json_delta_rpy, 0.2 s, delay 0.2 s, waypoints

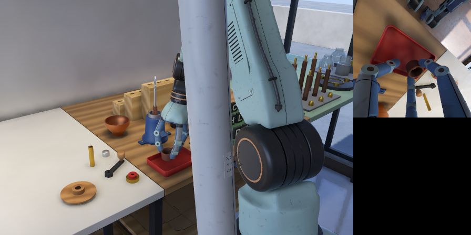R 354 -69 54, -3 25 -97, -11 96 25, 45, tips 0 -38 147, 25 11 151, -24 10 151. Base. Camera -306 468 552, 69 -59 -42, -64 -77 3

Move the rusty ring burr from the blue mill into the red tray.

{"arm": {"position": {"x": -1.2, "y": 0.0, "z": -3.9}, "rotation": {"roll": 0.2, "pitch": 0.4, "yaw": -0.3}, "grip": 0.21, "thumb": {"thumb_x": 0.0, "thumb_y": -0.3, "thumb_z": 0.2}, "index": {"index_x": -10.5, "index_y": -2.0, "index_z": -2.3}, "middle": {"middle_x": 10.1, "middle_y": -2.5, "middle_z": -2.7}}, "base": {"forward": -0.3, "left": -0.3, "turn_left": 0.0}}
